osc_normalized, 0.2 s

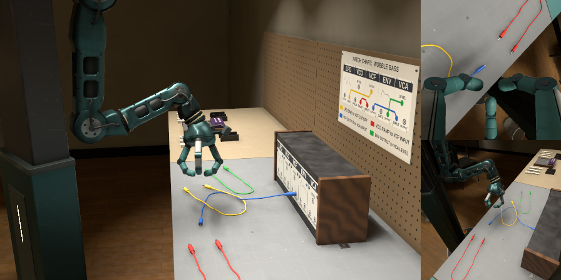R 274 -157 134, -33 -36 -87, -93 26 24, 29, tips 0 -23 137, 19 11 137, -20 11 136. Base. Camera -482 -1096 576, 62 73 -27, 76 -65 -2

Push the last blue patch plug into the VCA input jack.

[0.000, 0.000, -0.114, 0.000, 0.000, 0.000, 0.61, 0.000, 0.000, 0.000, 0.000, 0.000, 0.000, 0.000, 0.000, 0.000, 0.000, 0.000, 0.000]
